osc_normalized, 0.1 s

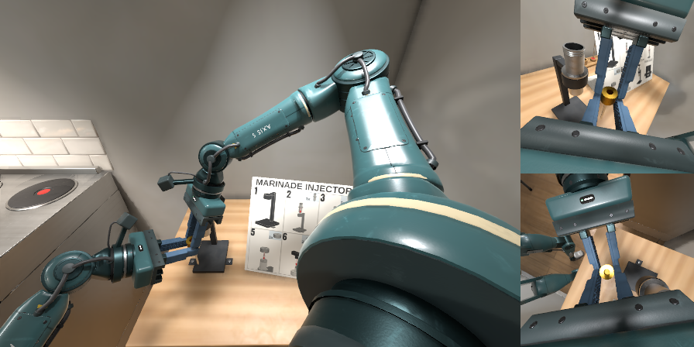R 414 -200 982, 8 41 -91, 98 -21 -1, 24. L 416 -188 959, -20 -90 -38, -98 22 0, 24. Base. Head -49 32. Camera 88 -68 1354, 56 -64 -52, -75 -66 0

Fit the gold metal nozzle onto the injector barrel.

[-0.001, 0.001, -0.003, 0.000, 0.000, 0.000, 0.24, 0.000, 0.000, 0.000, 0.000, 0.000, 0.000, 0.99, 0.000, 0.000, 0.000, 0.000, 0.000]
